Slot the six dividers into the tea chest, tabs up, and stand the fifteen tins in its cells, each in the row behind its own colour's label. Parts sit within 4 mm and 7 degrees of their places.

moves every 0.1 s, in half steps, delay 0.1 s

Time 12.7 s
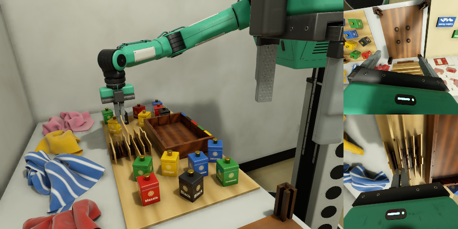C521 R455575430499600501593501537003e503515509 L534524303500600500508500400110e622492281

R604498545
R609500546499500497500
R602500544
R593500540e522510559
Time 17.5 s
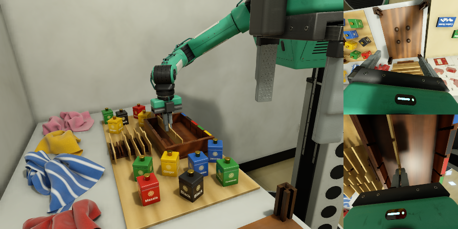C521 R494594445501600497593501537003e517531537 L534524303500600500508500400110e622492281

R502510501500500500512
R502504501
R502502501
hold
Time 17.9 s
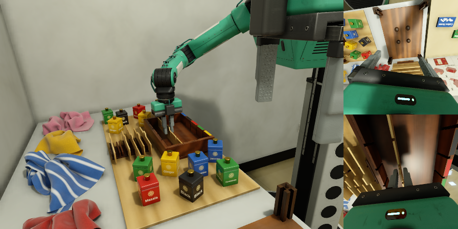C521 R494595445501600497593500537015e517532537 L534524303500600500508500400110e622492281

R502500504
R502498504
R501492503
R501470503
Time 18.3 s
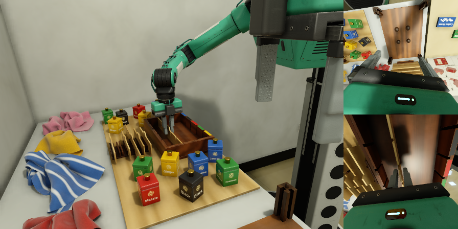C521 R494595445501600497593500537015e517532537 L534524303500600500508500400110e622492281

R500446500
R494438498
R481444493
R456466484
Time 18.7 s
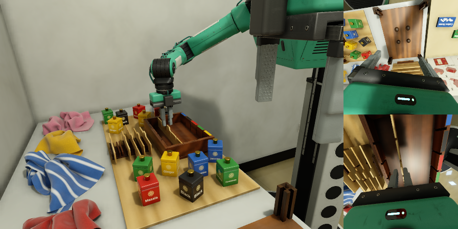C521 R492584445501600497593500537015e514527537 L534524303500600500508500400110e622492281

R426484474502500501500
R409496468
R402498464502500501500e470478431
R409500468502500501500
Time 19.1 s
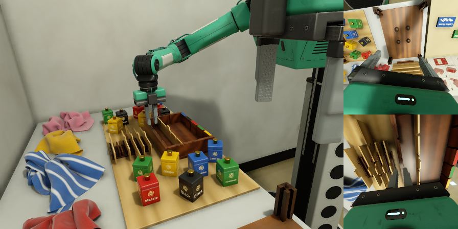C521 R474582438501600499593500537015e509523526 L534524303500600500508499400110e622492281

R423500472
R442506480
R459512486501500503500
R480516494
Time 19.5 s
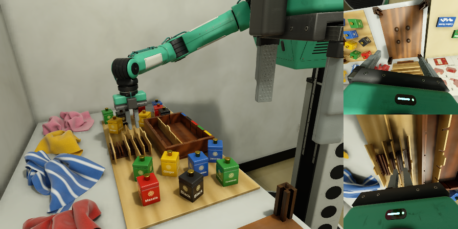C521 R461584432501600499593499537015e506522515 L534524303500600500508499400110e622492281

R493514500
R501510503
R502506501
hold
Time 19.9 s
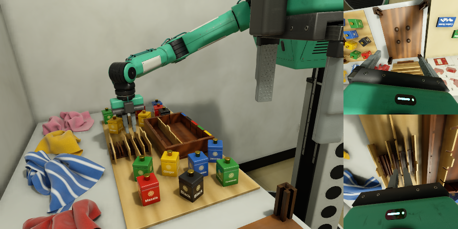C521 R459586432500600500593500537015e506523514 L534524303500600500508500400110e622492281

R502500501
hold
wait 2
R502508501
R502522501
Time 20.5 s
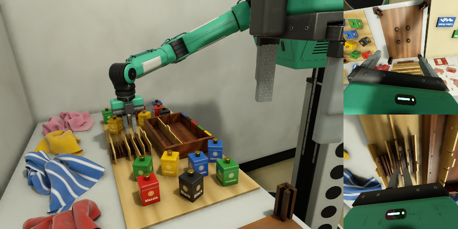C521 R459587432500600500593500537015e506523514 L534524303500600500508500400110e622492281

R502536501
R501542503
R502536504
R502522504
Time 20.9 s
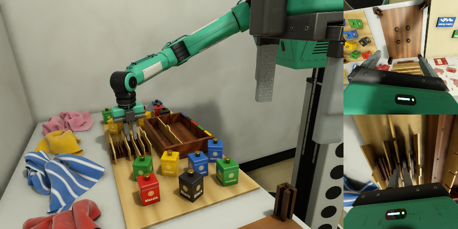C521 R459595432500600500593500537015e508526512 L534524303500600500508500400110e622492281

R502508501
R503504502
hold
R503504502500500500485
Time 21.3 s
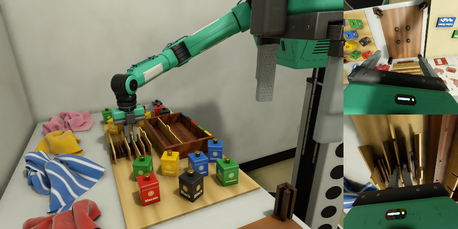C521 R459596432499600499593501537015e508527512 L535524303500600500508500400110e622492281

hold
hold
hold
hold
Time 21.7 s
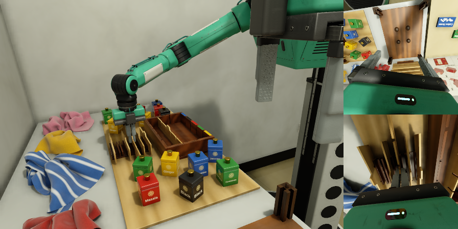C521 R459596432499600500593501537003e508527512 L534524303500600500508500400110e622492281

hold
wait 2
R502500501
R502488501
R502468501
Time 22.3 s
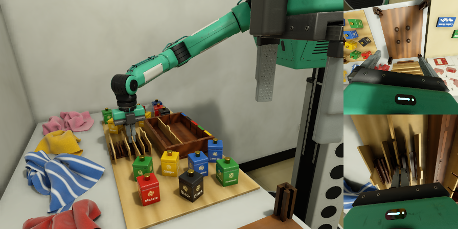C521 R459596432500600500593501537003e508527512 L534524303500600500508500400110e622492281

R502434501e487468509
R502408501e482456513
R504410505
R515430507
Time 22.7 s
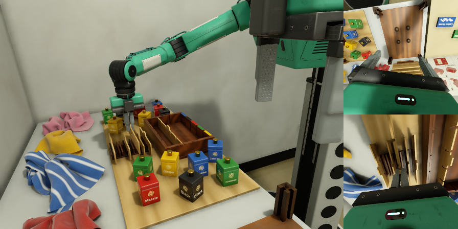C521 R460580432499600499593501537003e505520515 L535524303500600500508500400110e622492281

R535458515
R560480524
R586496536
R600498540
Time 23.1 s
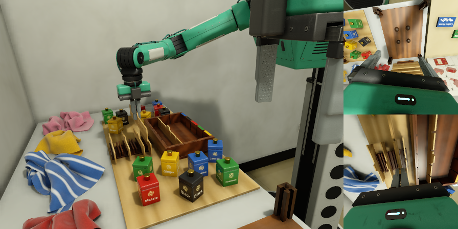C521 R468574436499600499593501537003e506519521 L534524303500600500508500400110e622492281

R608498543
R606500542e523510560
R600500540
R593502536
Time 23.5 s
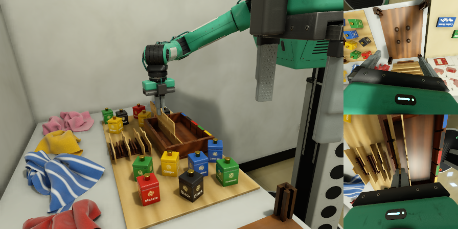C521 R492574445499600499593501537003e512522538 L534524303500600500508500400110e622492281

R578506531
R560510524
R540510516
R522508510
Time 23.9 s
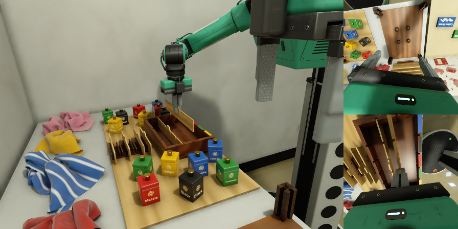C521 R505576450499600499593501537003e515524543 L534524303500600500508500400110e622492281

R510508506
hold
R502502501
hold
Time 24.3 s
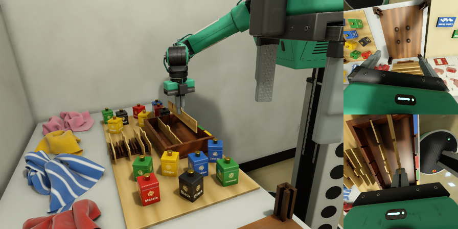C521 R506577451500600499593501537003e516525544 L534524303500600500508500400110e622492281

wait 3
R502506501
R503516502
R504526500
R502530501
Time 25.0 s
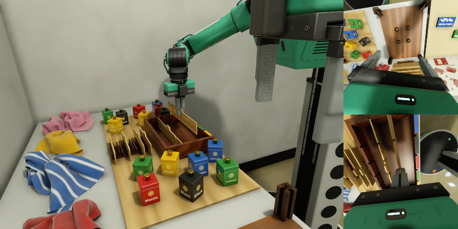C521 R506579451500600500593501537003e517526544 L534524303500600500508500400110e622492281

R502526501
R502516501
R502508501
hold
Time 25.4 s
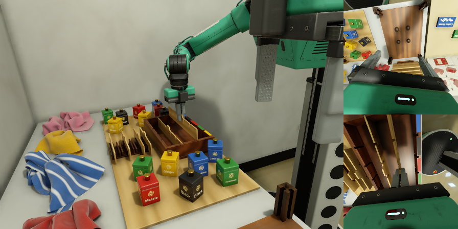C521 R506585451500600500593501537003e518529544 L534524303500600500508500400110e622492281

hold
hold
R502508501
R502518501
R503528502
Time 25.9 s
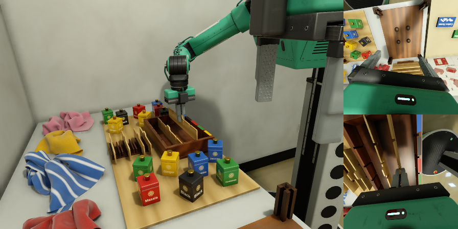C521 R506586451500600499593501537003e519530544 L534524303500600500508500400110e622492281

R503534502
R502532501
R500524500
R502516501
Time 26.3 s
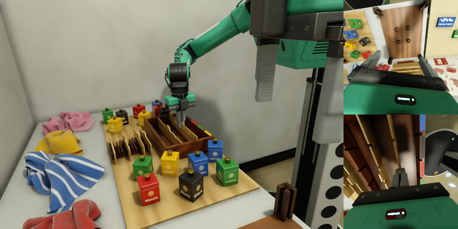C521 R506593450500600499593500537003e520532543 L534524303500600500508500400110e622492281

R503510502500500500512
R503506502
hold
R501500503
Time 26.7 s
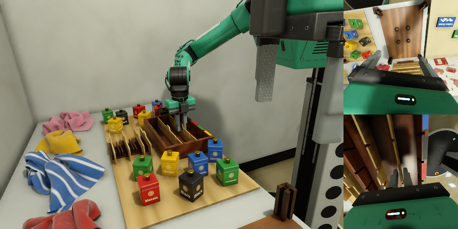C521 R507595450500600500593500537015e520533543 L534524303500600500508500400110e622492281

hold
hold
R502492501
R502470501
R500446500
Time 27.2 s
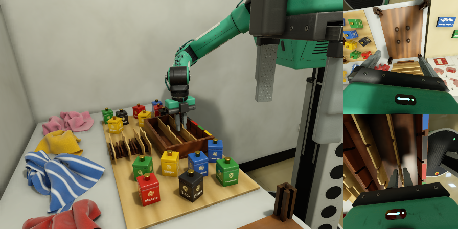C521 R507594450500600500593500537015e520533543 L534524303500600500508500400110e622492281

R494438498
R480444494
R456464484
R427484473
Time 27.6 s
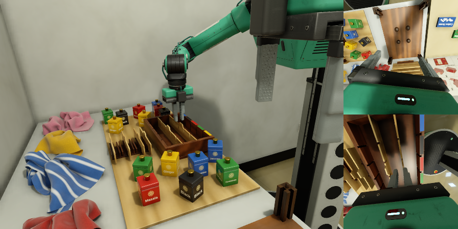C521 R503583449500600499593501537015e517528543 L534524303500600500508500400110e622492281

R408496465e470482450
R399498464e469480445
R396498462
R396498462
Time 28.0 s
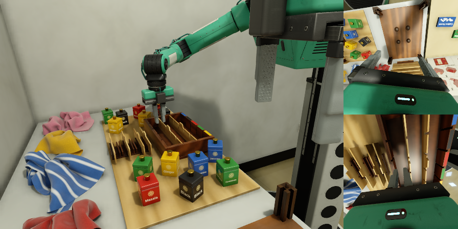C521 R481582440500600500593500537015e510524530 L534524303501600500508499400110e622492281

R396498462
R396498462
R399498462
R402498464
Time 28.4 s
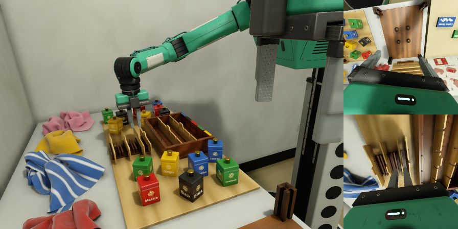C521 R459582432501600500593499537015e505521513 L534524303500600499508499400110e622492281

R416502468
R432506476
R453512484
R472518492
